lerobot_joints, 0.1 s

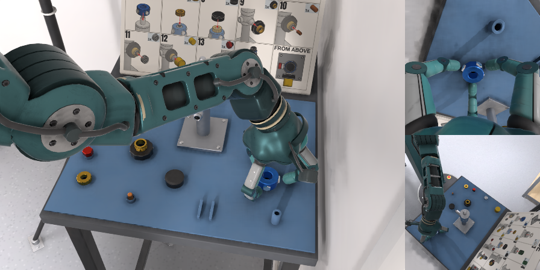R joints 37 37 39 -35 -51 -119, 473 -361 6, 0 1 -100, -14 99 0, 53, tips 0 -34 140, 30 18 140, -30 17 140. Torso joints 792. Base. Camera 14 -358 613, 65 16 -74, 23 -97 -1
{"j1.pos": 37.3, "j2.pos": 37.4, "j3.pos": 38.7, "j4.pos": -35.1, "j5.pos": -51.2, "j6.pos": -118.8, "grip.pos": 36, "thumb_x.pos": 0.0, "thumb_y.pos": -34.4, "thumb_z.pos": 139.9, "index_x.pos": 30.4, "index_y.pos": 17.5, "index_z.pos": 140.2, "middle_x.pos": -30.0, "middle_y.pos": 17.3, "middle_z.pos": 139.6, "t1.pos": 791.9, "forward.pos": 0.0, "left.pos": 0.0, "turn_left.pos": 0.0}

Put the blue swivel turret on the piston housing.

{"j1.pos": 37.2, "j2.pos": 37.5, "j3.pos": 38.2, "j4.pos": -35.5, "j5.pos": -50.8, "j6.pos": -118.2, "grip.pos": 36, "thumb_x.pos": 0.0, "thumb_y.pos": -34.4, "thumb_z.pos": 139.9, "index_x.pos": 30.2, "index_y.pos": 18.0, "index_z.pos": 140.1, "middle_x.pos": -29.8, "middle_y.pos": 17.8, "middle_z.pos": 139.5, "t1.pos": 791.9, "forward.pos": -0.1, "left.pos": 0.0, "turn_left.pos": 0.0}
